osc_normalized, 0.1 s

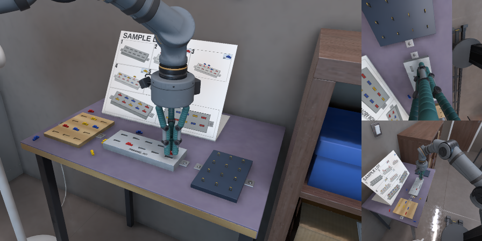R 617 -314 48, 1 0 -100, -86 -51 0, 8. Base. Camera 88 -580 441, 81 37 -46, 43 -90 4

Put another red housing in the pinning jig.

[0.001, 0.003, -0.015, 0.000, 0.000, 0.000, 0.90, 0.000, 0.000, 0.000]
